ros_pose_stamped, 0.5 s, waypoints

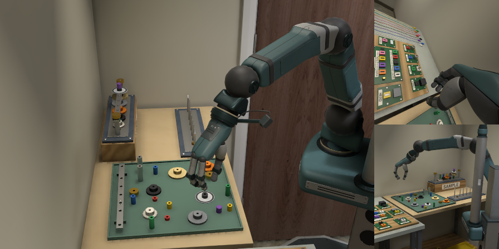R 278 582 1021, 0 0 -100, 37 93 0, 24, tips 15 28 125, 24 66 125, 6 66 125. Base. Camera -47 1349 1641, 39 -78 -49, -90 -44 0
pose: {position: {x: 0.2780, y: 0.5824, z: 1.0215}, orientation: {x: 0.189, y: 0.982, z: -0.001, w: 0.001}}
gripper: {position: 0.0238}
thumb: {thumb_x: 0.0152, thumb_y: 0.0275, thumb_z: 0.1245}
index: {index_x: 0.0237, index_y: 0.0663, index_z: 0.1253}
middle: {middle_x: 0.0060, middle_y: 0.0664, middle_z: 0.1255}
base: {forward: 0.0000, left: 0.0000, turn_left: 0.000}

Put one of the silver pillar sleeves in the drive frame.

pose: {position: {x: 0.2773, y: 0.5820, z: 1.0222}, orientation: {x: 0.189, y: 0.982, z: -0.001, w: 0.001}}
gripper: {position: 0.0236}
index: {index_x: 0.0229, index_y: 0.0663, index_z: 0.1255}
middle: {middle_x: 0.0060, middle_y: 0.0663, middle_z: 0.1255}
base: {forward: -0.0292, left: 0.0035, turn_left: -0.242}
